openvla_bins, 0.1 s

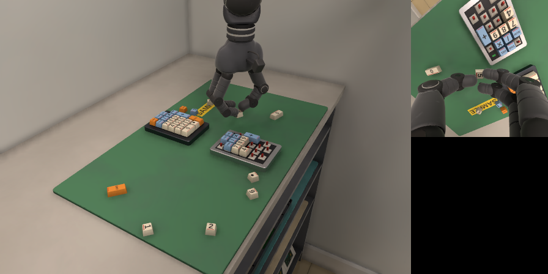R 76 -65 824, 1 83 56, -92 23 -32, 4, tips 0 -16 159, 15 15 161, -15 7 158. Base. Camera 458, -1 -83 -55

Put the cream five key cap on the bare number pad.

130 134 118 128 152 143 0 128 128 128 128 128 128 128 128 128 128 128 128
